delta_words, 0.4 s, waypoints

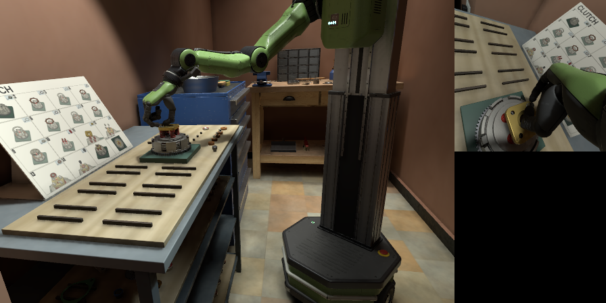R -213 191 855, 0 100 0, -85 0 -53, 4, tips 18 32 106, 18 58 107, 7 44 70, -10 42 62. Base. Camera 1121, -1 31 95, 100 5 0

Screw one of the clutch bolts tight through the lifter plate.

R left 1 away 1 tipaway 0 close 2t489501499i508499500m500500499r500500499 B500500500
